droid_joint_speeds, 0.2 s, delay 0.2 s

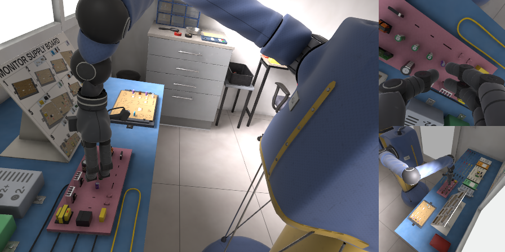R joints 109 9 -103 107 -71 14 60, 641 152 82, 0 6 -100, -62 78 5, 9, tips 0 -16 177, 15 15 178, -15 15 178. Torso joints 578. Camera 427 577 531, 0 -84 -53, -98 -11 17

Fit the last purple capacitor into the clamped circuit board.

[-0.01, 0.00, 0.00, 0.00, 0.00, -0.01, 0.00, 0.94, 0.000, 0.000, 0.000, 0.000, 0.000, 0.000, 0.000, 0.000, 0.000, 0.000]
